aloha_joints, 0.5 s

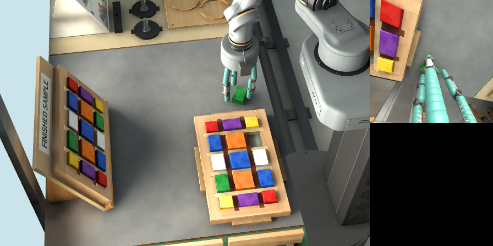R joints 73 -100 23 137 -7 24 -42, 336 -34 28, 0 -1 -100, 89 -45 0, 59. Torso joints 761. Base. Camera 590 1051 1351, -5 -60 -80, -99 12 -2
[1.268, -1.739, 0.398, 2.384, -0.118, 0.423, -0.733, 0.46, 0.761, 0.000, 0.000, 0.000]

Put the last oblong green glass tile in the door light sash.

[1.269, -1.740, 0.397, 2.386, -0.117, 0.421, -0.732, 0.33, 0.761, 0.000, 0.000, 0.000]
